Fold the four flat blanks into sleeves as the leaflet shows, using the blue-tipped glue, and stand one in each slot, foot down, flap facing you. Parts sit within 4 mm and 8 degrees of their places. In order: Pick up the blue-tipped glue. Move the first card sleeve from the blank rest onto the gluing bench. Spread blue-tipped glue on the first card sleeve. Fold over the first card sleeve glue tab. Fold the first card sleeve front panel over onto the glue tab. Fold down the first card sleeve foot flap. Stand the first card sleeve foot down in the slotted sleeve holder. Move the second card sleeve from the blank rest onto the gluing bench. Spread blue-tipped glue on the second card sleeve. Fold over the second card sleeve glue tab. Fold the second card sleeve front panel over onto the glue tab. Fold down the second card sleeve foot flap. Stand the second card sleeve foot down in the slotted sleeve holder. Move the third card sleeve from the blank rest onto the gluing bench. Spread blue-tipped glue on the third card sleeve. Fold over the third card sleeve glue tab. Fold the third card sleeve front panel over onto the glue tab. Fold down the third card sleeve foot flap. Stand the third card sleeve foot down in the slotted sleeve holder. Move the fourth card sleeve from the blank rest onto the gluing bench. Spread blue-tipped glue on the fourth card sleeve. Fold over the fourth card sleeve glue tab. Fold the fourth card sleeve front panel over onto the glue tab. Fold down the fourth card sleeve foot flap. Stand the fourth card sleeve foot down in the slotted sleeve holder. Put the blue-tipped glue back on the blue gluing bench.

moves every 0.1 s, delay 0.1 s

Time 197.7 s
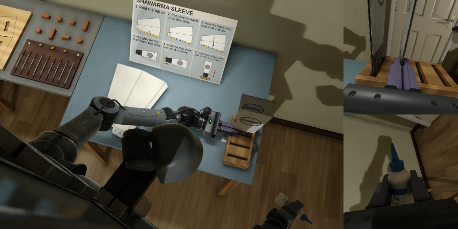C569 R604793279571554545477578442039e583725182 L562807354596502473473502404006e437755353

hold
L500501501499500500500
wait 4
L500500500499500501500
hold
L500500500500500500500
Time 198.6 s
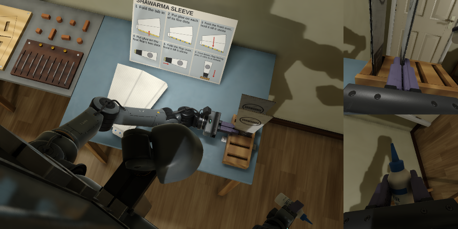C569 R604793279571554545477578442039e583725182 L562807354596502473473500404006e437755353

L500500500
L499500500500500500520
L491499503
L480499506
L473500508
L473500509
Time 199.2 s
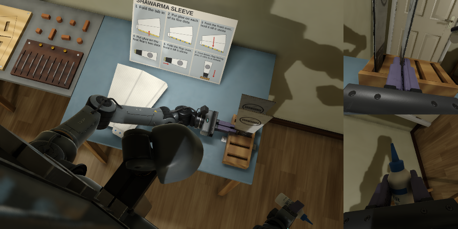C569 R604793279571554545477578443039e583725182 L556807356596502473473500404022e430754357

L485499519
L499499531
L512498528
L518499514500500499500
L521501501
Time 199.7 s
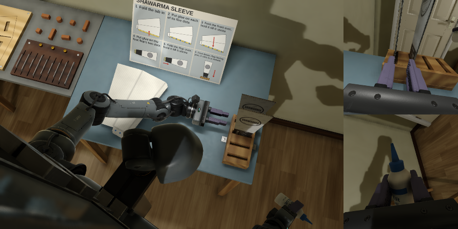C569 R604793279571554545477578443039e583725182 L552807367596502473473500404026e431753357

L521501495500500500500
L522500495
L521500496
L514500496
hold
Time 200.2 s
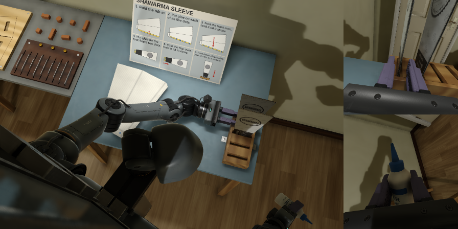C569 R604793279571554545477578442039e583725182 L565807365596501473473500404026e445754350

hold
hold
L501500500500500500474
hold
hold
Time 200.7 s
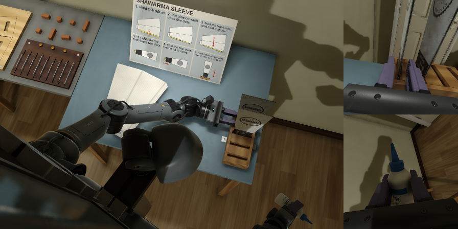C569 R604793279571554545477578442039e583725182 L565807365596501473473500404026e445754350

hold
hold
hold
hold
hold
L500498501501500500500
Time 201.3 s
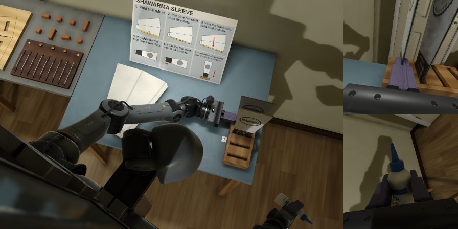C569 R604793279571554545477578442039e583725182 L565807365596501473473500404002e445754350

L499497502
L499500502501500500500
L500504500
hold
hold
